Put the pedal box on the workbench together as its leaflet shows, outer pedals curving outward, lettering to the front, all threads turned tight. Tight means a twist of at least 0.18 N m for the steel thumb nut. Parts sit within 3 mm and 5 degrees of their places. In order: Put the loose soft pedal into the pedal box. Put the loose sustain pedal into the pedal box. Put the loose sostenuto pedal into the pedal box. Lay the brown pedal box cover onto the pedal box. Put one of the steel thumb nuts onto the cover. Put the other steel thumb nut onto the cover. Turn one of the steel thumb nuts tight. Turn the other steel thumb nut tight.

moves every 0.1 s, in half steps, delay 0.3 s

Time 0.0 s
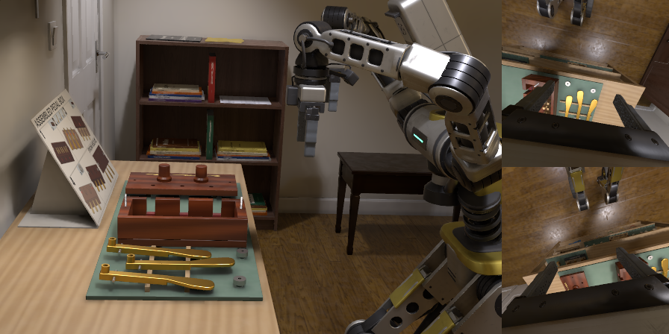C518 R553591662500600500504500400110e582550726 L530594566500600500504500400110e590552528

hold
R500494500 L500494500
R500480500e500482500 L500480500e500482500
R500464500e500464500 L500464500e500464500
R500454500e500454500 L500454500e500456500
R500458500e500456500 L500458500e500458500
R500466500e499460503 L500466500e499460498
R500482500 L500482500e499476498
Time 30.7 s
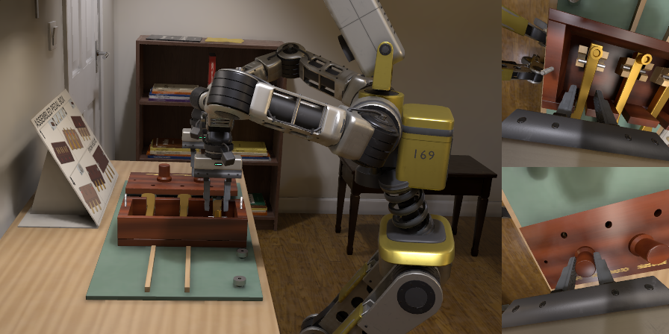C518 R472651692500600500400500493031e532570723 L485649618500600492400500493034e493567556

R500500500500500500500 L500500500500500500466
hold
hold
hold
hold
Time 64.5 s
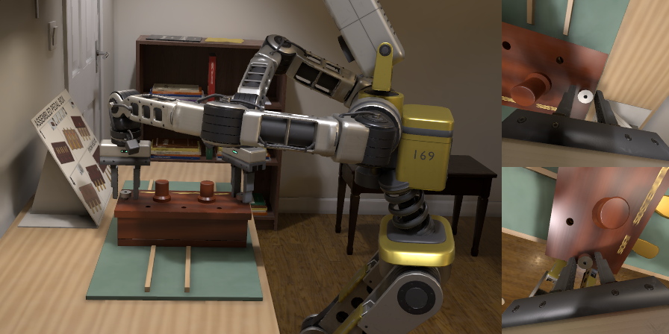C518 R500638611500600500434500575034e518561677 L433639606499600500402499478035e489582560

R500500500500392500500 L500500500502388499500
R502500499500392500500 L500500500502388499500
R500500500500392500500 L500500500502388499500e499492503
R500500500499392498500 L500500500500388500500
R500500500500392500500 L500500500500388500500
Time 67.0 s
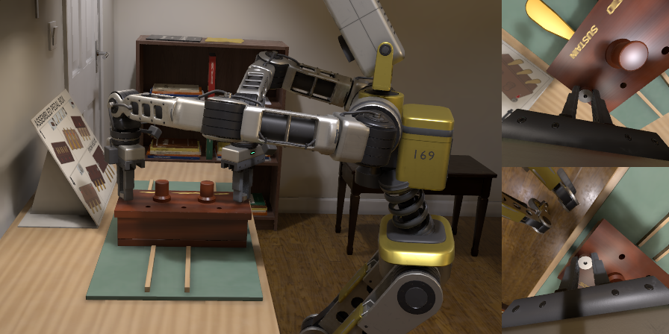C518 R500638611500600500433500425023e515572680 L433639606500600500546500411023e489580560

R501502502502614499500 L502500499498612501500
R501502502502614499500 L502500499498614501500
R501502502502614499500 L500500500500614500500e503500497
R501502502502612499500 L500500500500612500500
R501502502502612499500e511472488 L499500498498612501500
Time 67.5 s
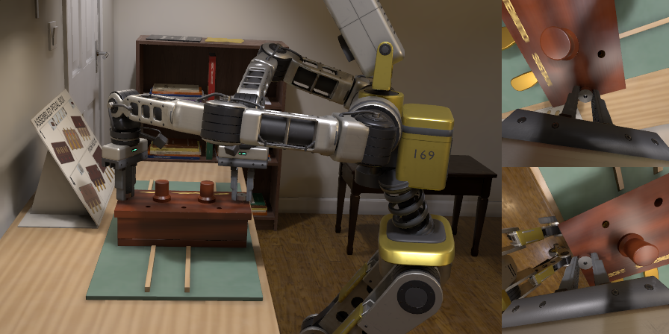C518 R500638611500600500402500520023e516566679 L433639606500600500446500416023e489581560

R501502502502614499500 L499500498500614500500
R501502502502614499500 L499500498500614500500
R501502502500612500500 L499500498499612503500e499496498
R501502502502612499500 L499500498501612502500
R501502502502614499500 L499500498500614500500
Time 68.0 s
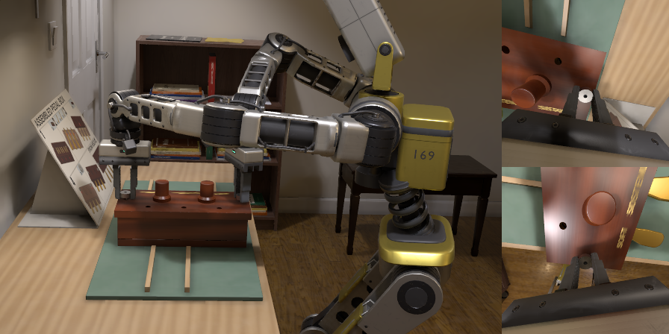C518 R500638611500600500469500595023e519560676 L433639606500600500400500505023e489582560

R501502502500614500500 L499500498500614500500
R500502500500612500500e520468475 L500500500501612502500e501500497
R500502500502612499500 L499500498501612502500
R500502500502612499500 L499500498500614500500
R500502500500606500500 L500500500500606500500
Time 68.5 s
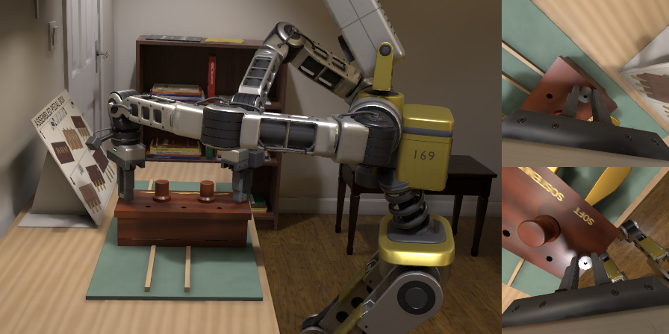C518 R500638611500600500567500575023e523553672 L433639606500600500454500589023e489583560

R500502500500566500500 L500500500500566500500
R500502500500524500500 L500500500500524500500
hold
hold
R500502500500452500512 L500500500500454500512e499492503
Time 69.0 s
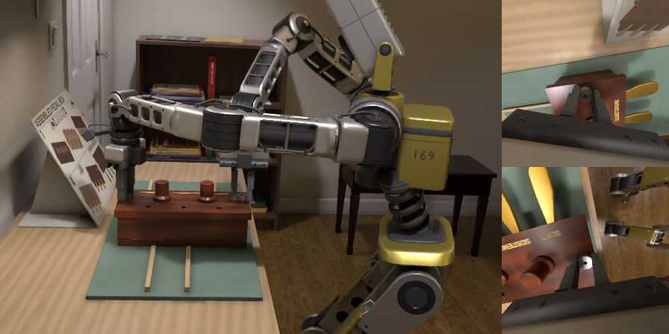C518 R500638611500600500600500503023e528546666 L433639606500600500533500594023e489584560

R500502500500406500500 L500500500500408500500
R500502500499386498500 L500500500500388500500
R500500500500386500500 L500500500500388500500e499494503
R500498500500388500500 L500500500500386500500
R500500500500388500500 L501500502500386500500
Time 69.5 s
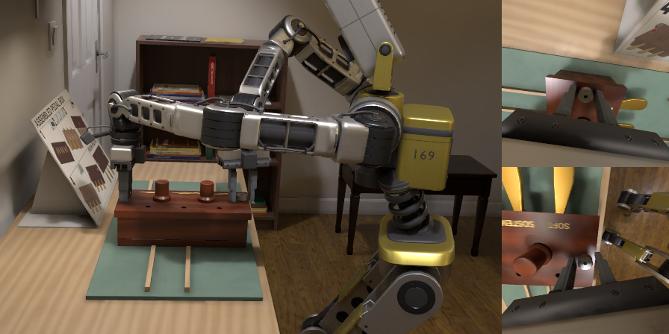C518 R500639611500600500590500544035e526548668 L433639606500600500491500600035e489583560

R499500498500388500500 L500502500500388500500
R500500500500388500500 L500500500500388500500e502494499
R500500500498388501500 L500500500500386500500
R500500500498388501500 L501500502500386500500
R500500500500388500500 L500500500500388500500e502494499
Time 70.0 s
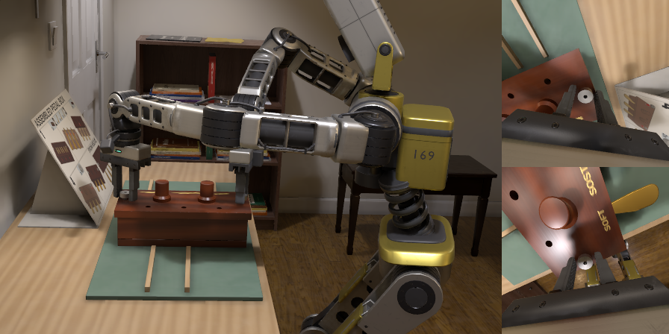C518 R500639611501600500507500600035e521556674 L433639606500600500409500542035e489583560

R500500500500388500500 L499500498502388499500
R500500500500386500500 L500500500502388499500
R500502500500386500500e494518506 L500500500500386500500e503494501
R500500500500388500500 L500500500500386500500
R500500500498388501500 L500498500500388500500
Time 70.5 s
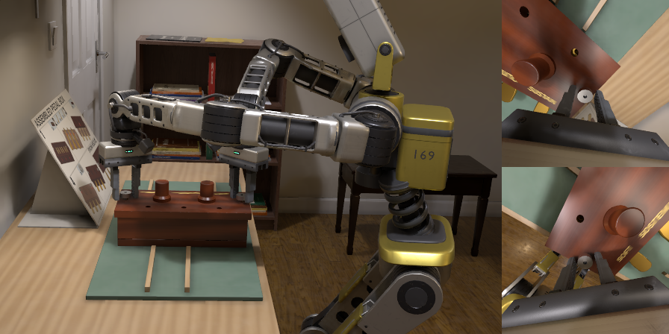C518 R500639611500600500417500556035e517564678 L433639606500600500418500442035e489582560

R500500500500388500500 L500500500502388499500
R500500500500388500500 L500500500502388499500e500492500
R499500498500388500500 L499500498500386500500
R500500500500388500500 L500500500500386500500
R500500500500388500500 L500502500500388500500
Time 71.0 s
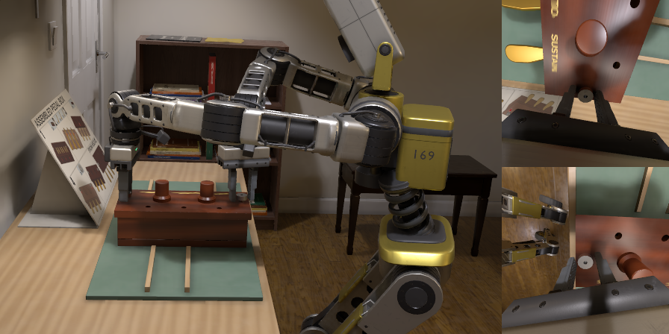C518 R500639611500600500410500457035e516569680 L433639606500600500509500400035e489581560

R500500500500386500500 L500500500500388500500e501490504
R500500500500386500500 L500500500500386500500
R500500500500388500500 L500498500502386499500
R500500500500388500500e498508501 L500500500502388499500
R500502500500396500500 L500500500500396500500
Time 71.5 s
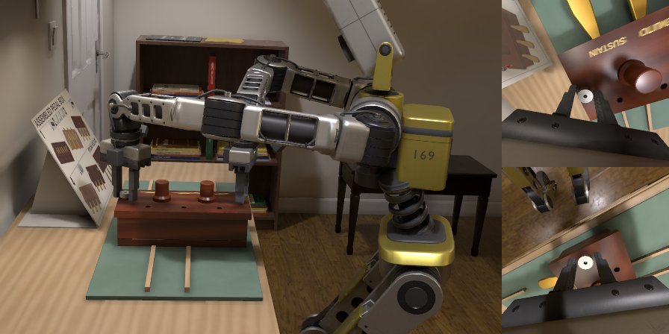C518 R500639611500600500492500400035e515574681 L433639606500600500591500458035e489580561

R500500500500434500500 L501500502500434500500
R500500500500482500465 L500500500500482500465
R500500500500542500500 L500500500500542500500e501496502
R500500500500588500500 L500500500500588500500
R500500500500610500500 L500500500500610500500
